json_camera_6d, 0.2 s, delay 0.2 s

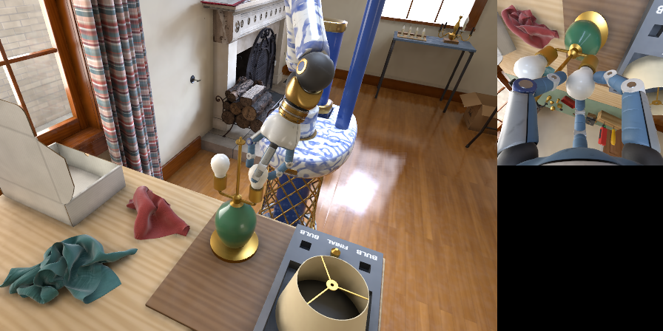R 25 14 705, -42 79 45, 62 61 -49, 47, tips 0 -32 146, 27 16 146, -27 15 146. Base. Camera 704, 7 -81 -58
{"arm": {"position": [0.025, 0.014, 0.705], "rotation": [0.660, -0.081, 0.747, 0.624, 0.612, -0.485], "gripper": 0.047, "thumb": [0.000, -0.032, 0.146], "index": [0.027, 0.016, 0.146], "middle": [-0.027, 0.015, 0.146]}, "base": [0.000, 0.000, 0.000]}

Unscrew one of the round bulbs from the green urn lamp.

{"arm": {"position": [0.024, 0.016, 0.702], "rotation": [0.910, 0.404, 0.094, -0.238, 0.694, -0.680], "gripper": 0.049, "thumb": [0.000, -0.033, 0.146], "index": [0.028, 0.017, 0.146], "middle": [-0.028, 0.016, 0.146]}, "base": [0.000, 0.000, 0.000]}
